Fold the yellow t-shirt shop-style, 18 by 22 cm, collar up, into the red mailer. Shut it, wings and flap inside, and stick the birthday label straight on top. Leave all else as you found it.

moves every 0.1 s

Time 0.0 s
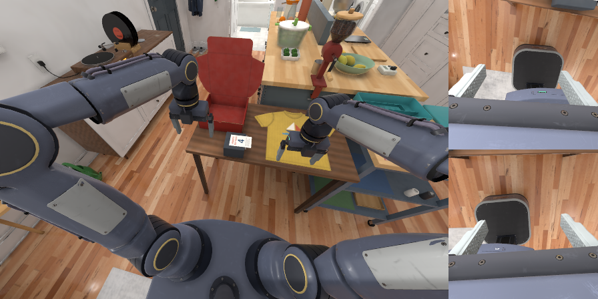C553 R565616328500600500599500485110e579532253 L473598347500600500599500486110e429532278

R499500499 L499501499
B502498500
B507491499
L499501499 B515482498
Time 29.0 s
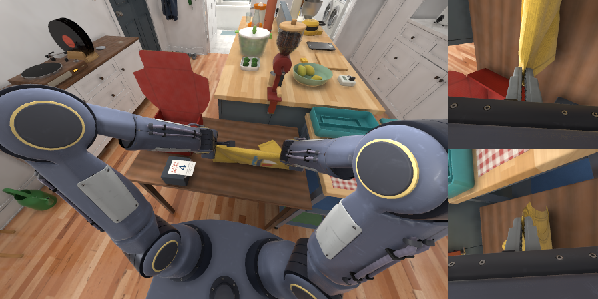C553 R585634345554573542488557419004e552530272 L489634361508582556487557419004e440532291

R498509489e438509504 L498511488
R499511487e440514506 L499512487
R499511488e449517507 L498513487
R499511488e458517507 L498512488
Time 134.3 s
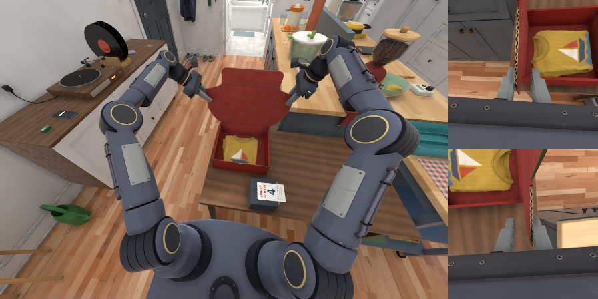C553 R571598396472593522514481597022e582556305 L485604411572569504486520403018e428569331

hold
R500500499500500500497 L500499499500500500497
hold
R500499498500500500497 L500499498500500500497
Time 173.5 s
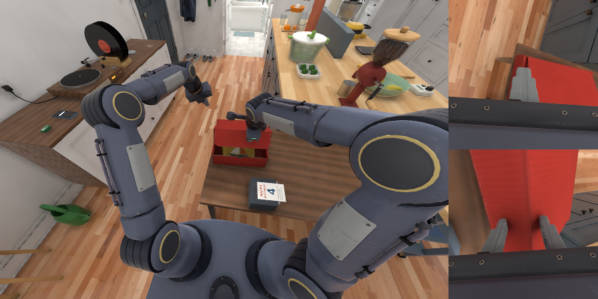C553 R529619366503591541508459591048e555531277 L480615415529588537595468502000e441550320

L502484490498511495500e485504501
L501486491498509496500e486504501
L500490493499506497500
L501494496500504498500
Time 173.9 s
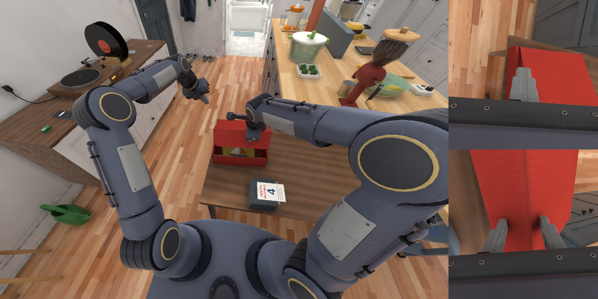C553 R529619366503591541508459591048e555531277 L480610412538587531592463492000e435551319

L501497498
hold
hold
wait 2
L506502501
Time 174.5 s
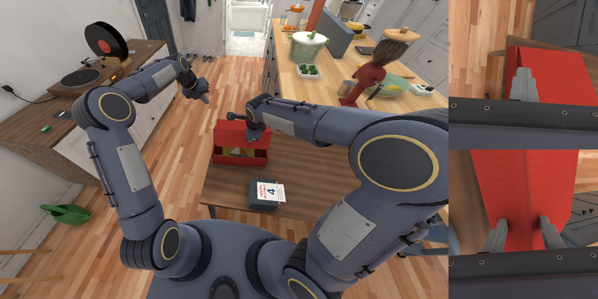C553 R529619366503591541508459591048e555531277 L480610412538587531592462491000e435551319

L513504504
L522508507
L528510509500499499500
L532514509
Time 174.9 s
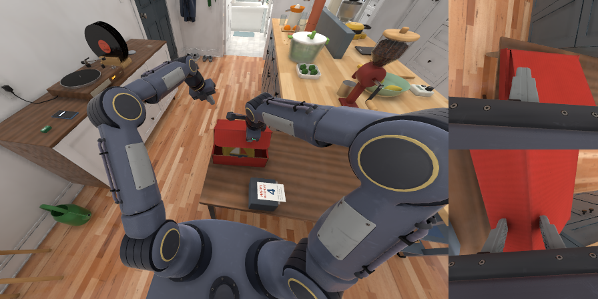C553 R529619366503591541508459591048e555531277 L489613415539587531592462492000e440554323

L530516509
L530518507501500499500
L530519505
L528521503
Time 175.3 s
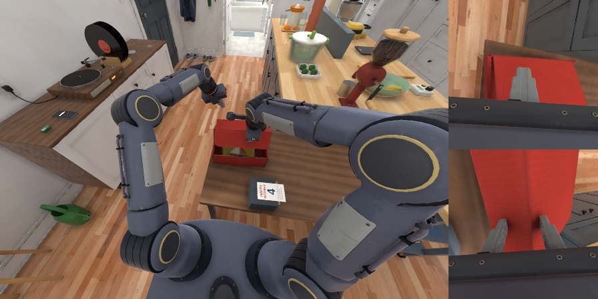C553 R529619366503591541508459591048e555531277 L501621419540586531592461492000e447559329

L528522501501499499500
L525523500
L524526499
L521528499
